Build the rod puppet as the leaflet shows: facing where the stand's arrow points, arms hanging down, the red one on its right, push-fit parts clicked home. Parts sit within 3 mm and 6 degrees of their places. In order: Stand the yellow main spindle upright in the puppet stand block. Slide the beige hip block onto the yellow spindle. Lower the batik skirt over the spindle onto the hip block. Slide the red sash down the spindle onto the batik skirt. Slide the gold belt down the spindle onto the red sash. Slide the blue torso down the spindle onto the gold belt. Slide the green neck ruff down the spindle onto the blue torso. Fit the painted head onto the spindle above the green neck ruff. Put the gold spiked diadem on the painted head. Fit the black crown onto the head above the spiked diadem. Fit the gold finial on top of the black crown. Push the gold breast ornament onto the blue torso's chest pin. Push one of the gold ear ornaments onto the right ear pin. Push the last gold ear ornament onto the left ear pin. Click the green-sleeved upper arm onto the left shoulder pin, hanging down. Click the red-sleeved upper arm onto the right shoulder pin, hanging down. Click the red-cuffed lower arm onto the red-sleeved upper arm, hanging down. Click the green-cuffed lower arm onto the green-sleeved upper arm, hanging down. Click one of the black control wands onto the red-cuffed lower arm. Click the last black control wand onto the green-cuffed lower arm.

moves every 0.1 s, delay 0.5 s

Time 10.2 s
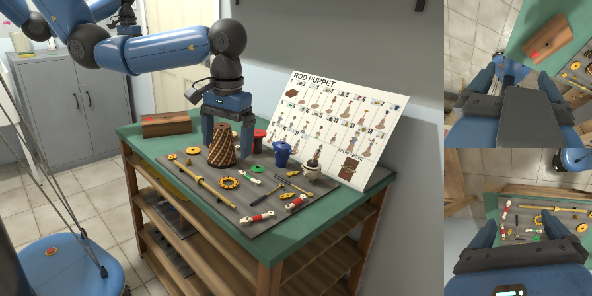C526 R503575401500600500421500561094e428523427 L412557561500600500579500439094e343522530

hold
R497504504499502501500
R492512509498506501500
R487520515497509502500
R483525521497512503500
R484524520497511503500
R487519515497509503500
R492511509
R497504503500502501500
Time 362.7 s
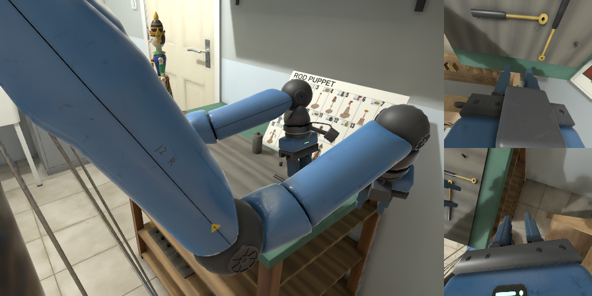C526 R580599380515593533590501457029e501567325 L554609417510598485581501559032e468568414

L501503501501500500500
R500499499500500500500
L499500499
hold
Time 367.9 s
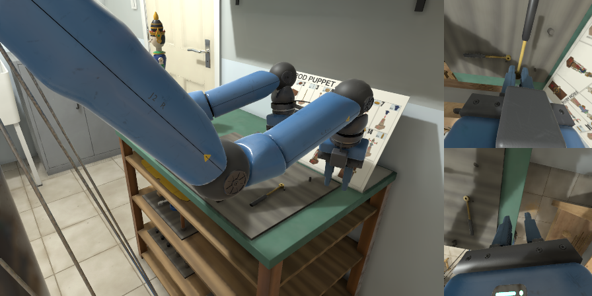C526 R569601406509598515586500449029e499559352 L547605448510599486582499557015e466562436

B491532501
B493524501
B496514501
hold
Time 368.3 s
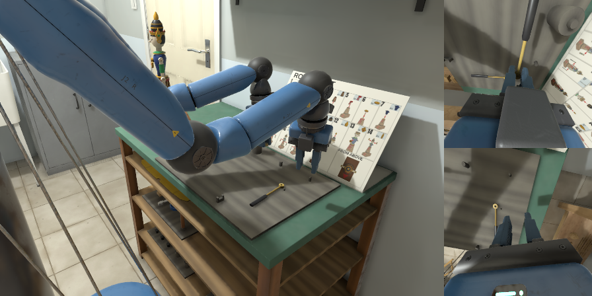C526 R556601425509598515586500449029e486559371 L534605467510599486582500557015e453562455

hold
hold
hold
hold
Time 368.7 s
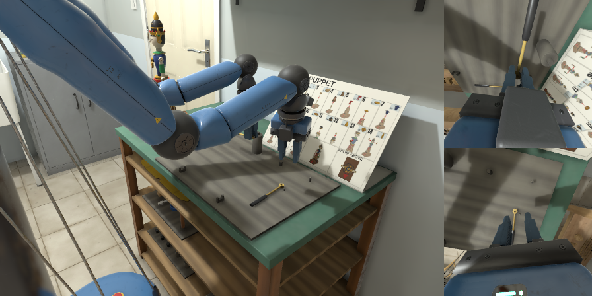C526 R548601437509598515586500449029e478559384 L525604479511598486582499558015e444563468

R497501501499500500503
R491509496496502502500
R485519491493504504500
R482525490492505505500
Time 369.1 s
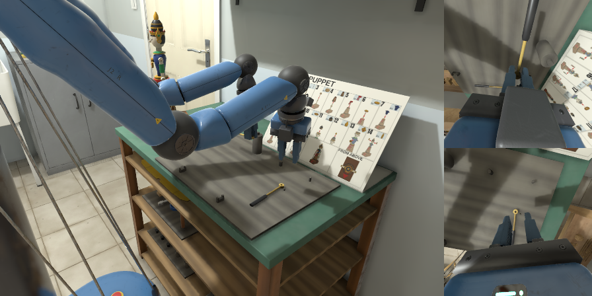C526 R548601436509598516586500449029e477559385 L526605478510599487582499558015e443563469

R481528490492505505500
R485526493494503504500
R491521496497502502500
R496512499
